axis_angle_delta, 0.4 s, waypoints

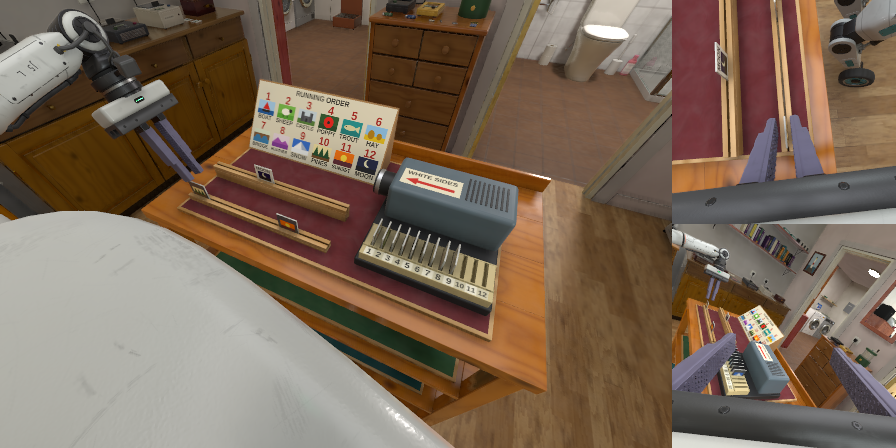R 379 -229 356, 37 92 -7, 86 -32 41, 128. L 304 587 98, 12 -40 -91, -96 -27 -1, 18. Base. Head 39 49. Camera 131 49 465, 51 41 -75, 63 -78 0

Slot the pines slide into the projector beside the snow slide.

right position: 0.0 0.0 0.0; rotation: 0.00 -0.29 -0.96 0.1
left position: -0.1 0.6 -0.4; rotation: 0.26 0.10 -0.96 2.8
base: 0.0 0.0 0.0
head: -0.1 0.0
